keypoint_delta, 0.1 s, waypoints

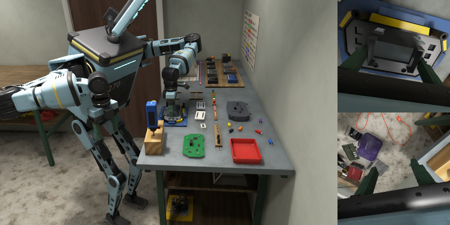R -266 506 863, 1 100 0, 64 0 76, 70. L -7 612 1256, 1 100 0, -11 0 -99, 98. Base. Camera 650, -2 44 90, 100 4 0

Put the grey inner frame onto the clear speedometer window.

R501499500 L501500500497501491499500510 B499500500
